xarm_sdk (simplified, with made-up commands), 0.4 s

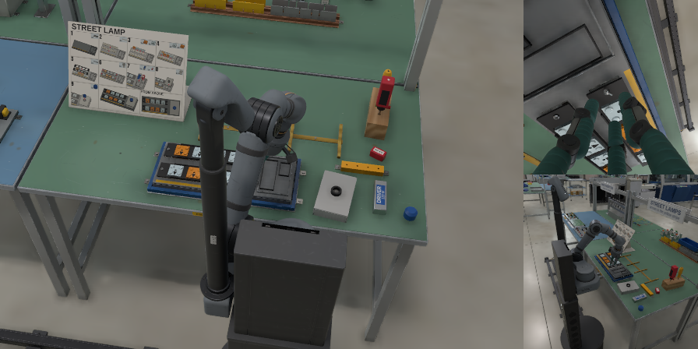R 380 161 105, -1 36 -93, -96 -26 -9, 30. Base. Camera -782 -2 1453, 65 7 -76, 14 -99 3
arm.set_servo_cartesian([380.0, 161.3, 104.5, -174.4, 20.4, -72.8])
arm.set_gripper_position(198)
base.move(0.0, 0.0, 0.0)

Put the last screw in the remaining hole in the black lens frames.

arm.set_servo_cartesian([386.8, 151.2, 118.2, -182.2, 9.3, -101.2])
